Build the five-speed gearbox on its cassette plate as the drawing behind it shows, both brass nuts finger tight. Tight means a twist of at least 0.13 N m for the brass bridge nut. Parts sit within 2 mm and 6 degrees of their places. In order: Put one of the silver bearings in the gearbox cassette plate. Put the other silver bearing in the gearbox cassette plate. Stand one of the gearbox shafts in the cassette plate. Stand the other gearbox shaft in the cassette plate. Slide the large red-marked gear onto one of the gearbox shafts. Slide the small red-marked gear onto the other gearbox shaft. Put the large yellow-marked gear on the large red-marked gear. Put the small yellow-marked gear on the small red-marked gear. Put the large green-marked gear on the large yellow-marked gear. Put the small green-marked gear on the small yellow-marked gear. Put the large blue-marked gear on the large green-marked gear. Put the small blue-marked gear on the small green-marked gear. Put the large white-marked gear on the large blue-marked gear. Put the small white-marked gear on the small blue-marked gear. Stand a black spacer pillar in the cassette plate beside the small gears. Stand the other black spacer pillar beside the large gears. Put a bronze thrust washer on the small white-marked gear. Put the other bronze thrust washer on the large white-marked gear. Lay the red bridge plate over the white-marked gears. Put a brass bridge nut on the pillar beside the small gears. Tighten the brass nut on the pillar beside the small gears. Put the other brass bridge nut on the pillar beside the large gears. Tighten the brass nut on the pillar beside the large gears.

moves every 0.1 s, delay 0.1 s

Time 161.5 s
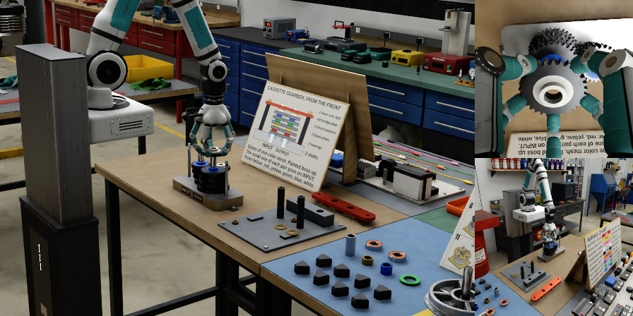C517 R486659785500600500536500593066t500458646i539487646m524533646r476533646l460487646e441507764

R499509499i464509483m478470482l535512483
R499512499
R500515499
R500516499
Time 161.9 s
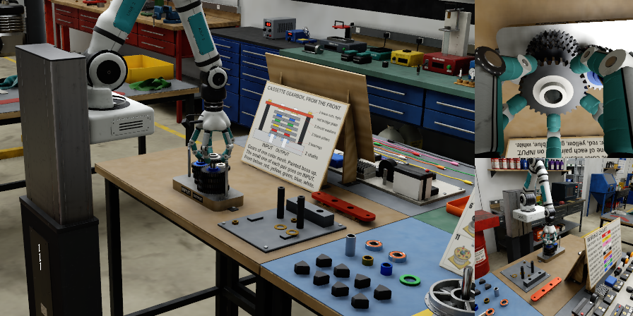C517 R486665785500600500536500593066t500458646i539487646m524533646r476533646l460487646e446510766

R500513499
R499507499
hold
hold
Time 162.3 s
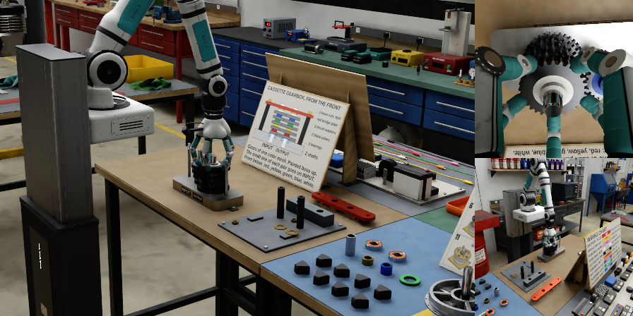C517 R486670785500600500536500593066t500458646i539487646m524533646r476533646l460487646e451513769

hold
R500500499t500520493i472507489m483477489r517476489l527509489
Rt500507498i490502497m494492497r506491497l510503497
Rt500499500i500500501m500500501r500500501l500500501
Ri501500500m500501500r500501500l499500500
hold
Rt500500499m500500499r500500499
Rt500498500i502499500m501502500r498502500l498499500
